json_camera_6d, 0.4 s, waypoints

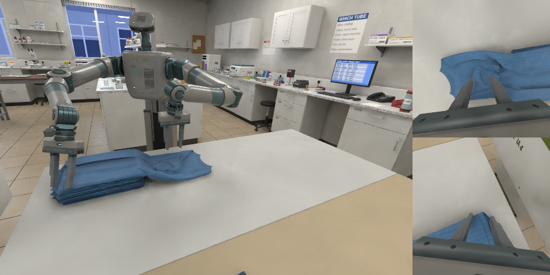R -543 176 752, -7 100 1, -100 -7 7, 50. L -151 37 926, -11 85 52, -91 13 -40, 50. Base. Camera 555, 4 -92 -38
{"right": {"position": [-0.543, 0.176, 0.752], "rotation": [-0.069, 0.006, -0.998, -0.995, -0.066, 0.069], "gripper": 0.050}, "left": {"position": [-0.151, 0.037, 0.926], "rotation": [0.409, 0.514, -0.754, -0.906, 0.129, -0.403], "gripper": 0.050}, "base": [0.000, 0.000, 0.000]}

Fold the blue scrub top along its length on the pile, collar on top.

{"right": {"position": [-0.537, 0.134, 0.752], "rotation": [-0.034, 0.021, -0.999, -0.998, -0.059, 0.033], "gripper": 0.050}, "left": {"position": [-0.152, 0.036, 0.927], "rotation": [0.409, 0.513, -0.754, -0.906, 0.129, -0.404], "gripper": 0.050}, "base": [0.000, 0.000, 0.000]}
